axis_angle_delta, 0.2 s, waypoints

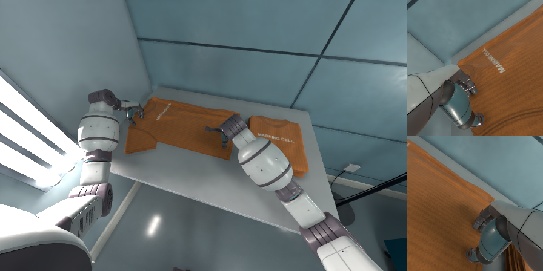R 712 51 21, 0 1 -100, 100 1 0, 52, tips 21 22 153, 30 94 154, 6 94 154. L 720 624 21, 0 1 -100, -100 -1 0, 52, tips 21 -22 153, 30 -94 155, 6 -94 154. Base. Head 17 49. Camera 204 22 624, 63 20 -75, 30 -96 0

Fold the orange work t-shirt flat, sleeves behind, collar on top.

right position: 0.0 0.0 -0.4; rotation: -0.32 0.95 -0.03 0.3; gripper: 4.5; thumb: 0.0 0.7 -0.1; index: 0.0 -0.5 0.0; middle: 0.0 -0.4 0.0
left position: 0.0 0.0 -0.3; rotation: -0.31 0.95 -0.06 0.1; gripper: 4.6; thumb: 0.0 -0.5 0.0; index: 0.0 0.4 0.0; middle: 0.0 0.3 0.0
base: 0.0 0.0 0.0
head: -0.1 0.0
